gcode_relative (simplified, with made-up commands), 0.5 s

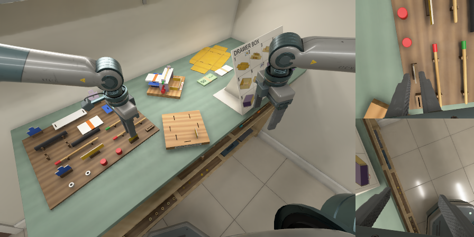R 444 -435 125, -2 -21 -98, -100 9 0, 100. L 532 67 70, 0 -1 -100, 86 51 0, 19. Base. Camera 131 -21 576, 63 -16 -76, -24 -97 0

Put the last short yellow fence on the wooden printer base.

T2 G91 G1 X0.0 Y-0.9 Z-29.4 A0.1 B0.1 C-0.6 S18.8
